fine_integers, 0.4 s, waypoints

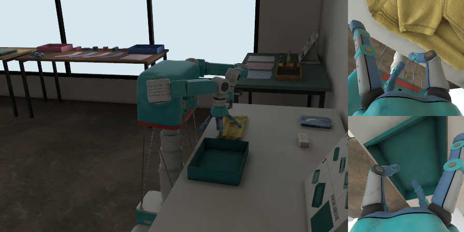R 375 -346 145, -1 -1 -100, 40 -91 0, 40, tips 0 -27 123, 96 0 108, 0 26 123, -93 0 111. L 291 98 86, -28 1 -96, 95 -16 -28, 15, tips 0 16 120, 91 0 113, 0 -13 118, -93 0 111. Base. Camera 699 -1791 781, -33 88 -35, 94 34 -4
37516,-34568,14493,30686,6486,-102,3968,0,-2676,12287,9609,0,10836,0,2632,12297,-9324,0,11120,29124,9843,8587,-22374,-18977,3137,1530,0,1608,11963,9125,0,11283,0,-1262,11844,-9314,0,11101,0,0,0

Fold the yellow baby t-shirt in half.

37483,-34561,14513,30686,6488,-104,3995,0,-2660,12283,9587,0,10875,0,2709,12313,-9651,0,10803,31885,3557,9265,-27352,-13839,2070,3360,0,2350,12314,9402,0,10988,0,-2339,12299,-9636,0,10815,2,1,-2
